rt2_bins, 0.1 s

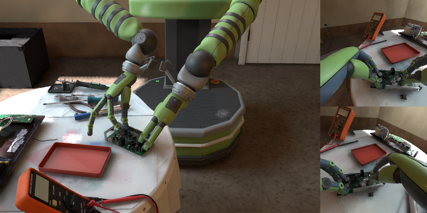R 784 -192 38, 25 16 -96, 48 -88 -2, 44, tips 23 45 146, 23 58 144, 5 150 136. L 841 -126 37, -11 -49 -87, -98 22 0, 27, tips 16 -19 147, 24 -58 145, 6 -65 142. Camera 1600 -34 604, -85 -6 -52, -6 100 -2

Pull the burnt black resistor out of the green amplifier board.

0 127 126 132 128 128 128 163 127 127 128 128 128 128 128 128 128 128 128 128 128 128 128 228 128 128 128 128 128 128 128 128 128
